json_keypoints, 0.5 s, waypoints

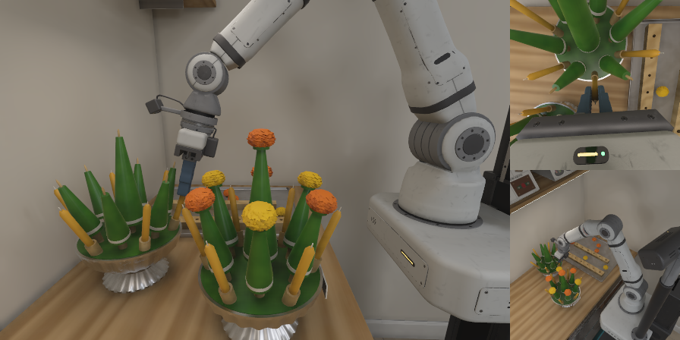R 602 57 983, 25 6 -97, 12 -99 -4, 12. Base. Camera 441 547 1156, 3 -96 -26, -100 -4 0
{"arm": {"points": [572.3, 49.1, 1098.7, 600.4, 72.4, 983.3, 604.0, 41.1, 982.2]}, "base": [0.0, 0.0, 0.000]}

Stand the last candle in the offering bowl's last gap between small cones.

{"arm": {"points": [574.8, 50.0, 1092.8, 602.6, 72.6, 977.2, 606.1, 42.3, 976.2]}}
